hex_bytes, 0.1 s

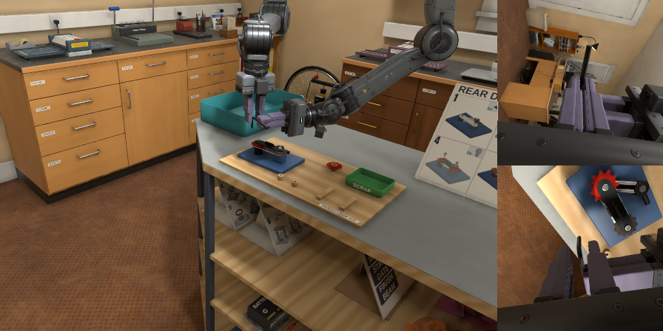R 29 378 1032, 0 100 0, 91 0 41, 22. L 53 381 1007, -91 0 -41, 0 -100 0, 5. Base. Camera 1409, 2 46 89, 100 -4 0

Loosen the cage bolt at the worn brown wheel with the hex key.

7FF800805800800800C527FF8057FF800800800FFF800800800
